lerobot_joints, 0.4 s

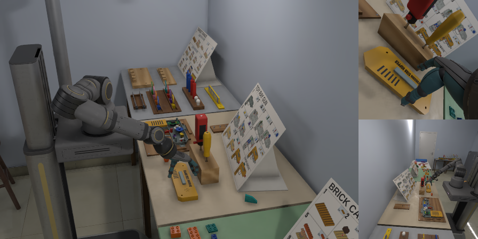R joints 115 71 62 134 58 -23 -142, 345 -188 53, 0 0 -100, 100 -1 0, 81, tips 12 -9 104, 19 86 105, 5 88 106. Torso joints 583. Base. Camera 91 -1343 901, 18 87 -46, 98 -21 -1
{"j1.pos": 114.5, "j2.pos": 71.3, "j3.pos": 61.7, "j4.pos": 134.3, "j5.pos": 58.0, "j6.pos": -23.4, "j7.pos": -141.7, "grip.pos": 100, "thumb_x.pos": 12.3, "thumb_y.pos": -9.2, "thumb_z.pos": 103.5, "index_x.pos": 19.4, "index_y.pos": 85.6, "index_z.pos": 105.5, "middle_x.pos": 5.1, "middle_y.pos": 88.2, "middle_z.pos": 105.6, "t1.pos": 583.0, "forward.pos": 0.0, "left.pos": 0.0, "turn_left.pos": 0.0}

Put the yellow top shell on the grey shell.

{"j1.pos": 114.7, "j2.pos": 78.5, "j3.pos": 59.4, "j4.pos": 134.0, "j5.pos": 48.4, "j6.pos": -27.5, "j7.pos": -137.9, "grip.pos": 100, "thumb_x.pos": 12.3, "thumb_y.pos": -8.9, "thumb_z.pos": 104.0, "index_x.pos": 20.4, "index_y.pos": 87.4, "index_z.pos": 105.3, "middle_x.pos": 5.0, "middle_y.pos": 87.9, "middle_z.pos": 105.6, "t1.pos": 582.9, "forward.pos": 0.0, "left.pos": 0.2, "turn_left.pos": 0.0}
